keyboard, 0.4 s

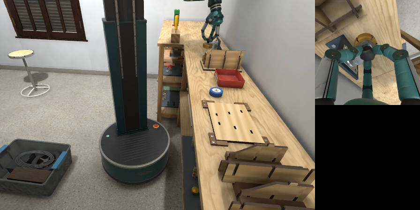R 326 295 1176, -8 99 12, -49 -15 86, 23, tips 0 -19 152, 18 10 152, -18 10 152. Base. Camera 1244, 1 56 83, 100 -3 0

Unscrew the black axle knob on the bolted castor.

> d1 q47 z10
